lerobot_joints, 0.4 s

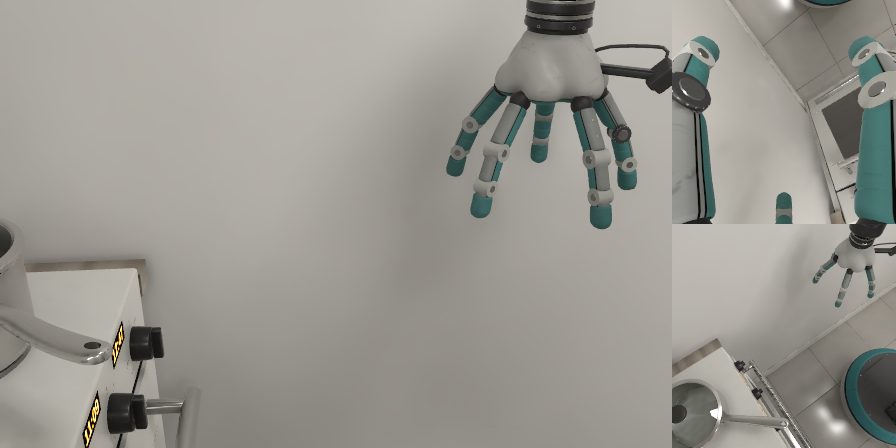R joints -33 23 108 0 49 -57, 483 279 1040, 0 0 -100, 0 100 0, 158, tips 0 -90 147, 85 -28 147, 53 73 147, -53 73 147, -85 -28 147. Torso joints 749. Camera -190 532 1314, 90 -7 -42, -8 -100 -1
{"j1.pos": -33.3, "j2.pos": 22.8, "j3.pos": 107.9, "j4.pos": 0.0, "j5.pos": 49.3, "j6.pos": -56.8, "grip.pos": 100, "thumb_x.pos": 0.0, "thumb_y.pos": -89.8, "thumb_z.pos": 146.7, "index_x.pos": 85.5, "index_y.pos": -27.9, "index_z.pos": 146.7, "middle_x.pos": 52.8, "middle_y.pos": 72.7, "middle_z.pos": 146.7, "ring_x.pos": -52.8, "ring_y.pos": 72.7, "ring_z.pos": 146.7, "little_x.pos": -85.5, "little_y.pos": -27.9, "little_z.pos": 146.7, "t1.pos": 749.1}

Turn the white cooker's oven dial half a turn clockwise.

{"j1.pos": -33.2, "j2.pos": 23.2, "j3.pos": 108.1, "j4.pos": 2.1, "j5.pos": 47.6, "j6.pos": -58.3, "grip.pos": 96, "thumb_x.pos": 0.0, "thumb_y.pos": -82.8, "thumb_z.pos": 146.7, "index_x.pos": 78.5, "index_y.pos": -25.9, "index_z.pos": 146.7, "middle_x.pos": 48.8, "middle_y.pos": 66.7, "middle_z.pos": 146.7, "ring_x.pos": -48.8, "ring_y.pos": 66.7, "ring_z.pos": 146.7, "little_x.pos": -78.5, "little_y.pos": -25.9, "little_z.pos": 146.7, "t1.pos": 749.0}
